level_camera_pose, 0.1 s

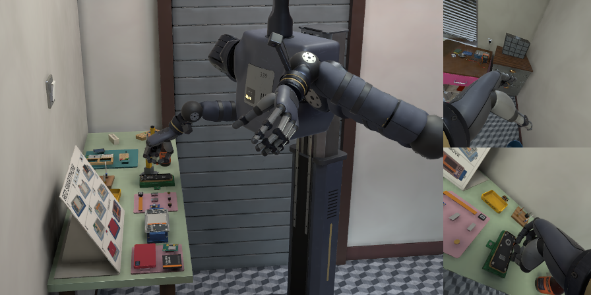R -226 799 1969, -12 99 3, -99 -12 -12, 0, tips 17 36 106, 19 54 108, 6 44 69, -9 41 62, -21 40 56. L 50 406 1168, -79 55 -28, -32 2 95, 96, tips 15 12 123, 21 -106 124, 4 -106 125, -13 -107 122, -28 -104 102. Base. Camera 872, 0 35 94, 100 0 0
R443700742488599503401488488000t500500500i500500500m500500500r500500500l500500500 L513602542421555472468502595096t500500500i500500500m500500500r500500500l500500500 B500500500

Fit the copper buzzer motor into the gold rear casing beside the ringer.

R448706743496600500401496489000t500502499i500498499l501500500 L512602542
